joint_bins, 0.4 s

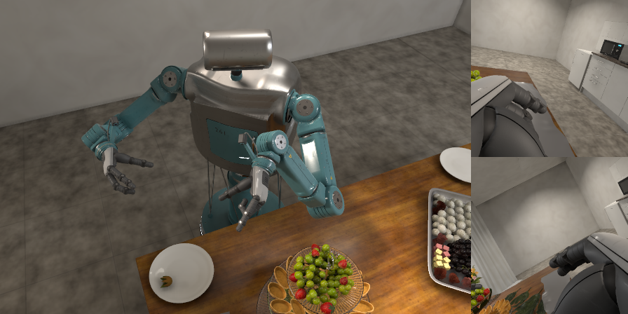R joints 48 42 -15 114 -85 47 -136, 539 -119 304, -10 97 -23, 96 15 22, 96, tips 15 -12 123, 21 106 124, 4 106 125. L joints 62 30 -27 139 15 -105 105, 559 166 306, 65 -54 -53, -69 -72 -11, 72, tips 15 12 123, 16 -106 124, 6 -43 74. Torso joints 192. Camera 1093 399 1077, -66 -27 -70, -38 92 0

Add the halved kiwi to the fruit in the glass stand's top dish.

127 129 128 129 128 127 128 255 128 128 128 128 128 128 128 128 128 123 121 134 130 121 126 119 190 128 128 128 128 128 128 128 128 128 127
